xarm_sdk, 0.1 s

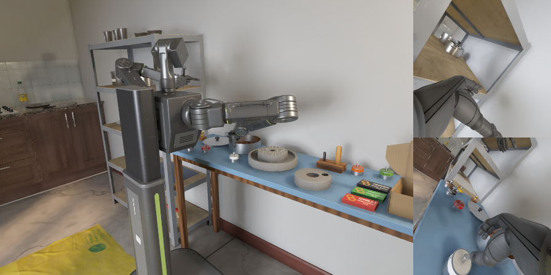R 417 -16 95, 14 27 -95, 45 84 31, 33, tips 13 17 105, 20 62 105, 5 62 105, -9 34 55, -18 33 50. L 474 384 423, 99 -4 -15, -5 -100 -6, 81, tips 13 10 103, 18 -89 104, 3 -89 105, -11 -90 102, -24 -88 86. Base. Camera -561 -1046 556, 59 76 -28, 78 -63 -5
right.set_servo_cartesian([417.2, -15.7, 94.8, 162.1, 0.0, 151.9])
right.set_gripper_position(350)
right.move_thumb(12.8, 16.6, 104.7)
right.move_index(19.7, 62.4, 105.4)
right.move_middle(5.2, 62.3, 105.4)
right.move_ring(-8.5, 34.0, 55.4)
right.move_little(-17.9, 33.0, 50.1)
left.set_servo_cartesian([474.3, 383.8, 422.6, -158.2, -80.6, -24.6])
left.set_gripper_position(850)
left.move_thumb(12.6, 10.3, 103.3)
left.move_index(17.8, -89.0, 104.3)
left.move_middle(3.3, -89.5, 105.3)
left.move_ring(-10.6, -90.1, 102.1)
left.move_little(-23.6, -87.9, 85.7)
base.move(0.0, 0.0, 0.0)

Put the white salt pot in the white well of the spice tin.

right.set_servo_cartesian([419.8, -21.6, 82.3, 162.2, 0.0, 150.2])
right.set_gripper_position(351)
right.move_thumb(12.9, 16.8, 104.6)
right.move_index(19.7, 62.6, 105.4)
right.move_middle(5.6, 62.3, 105.4)
right.move_ring(-8.6, 34.3, 55.3)
right.move_little(-17.1, 33.0, 49.7)
left.set_servo_cartesian([474.4, 384.4, 422.3, -158.1, -80.6, -24.7])
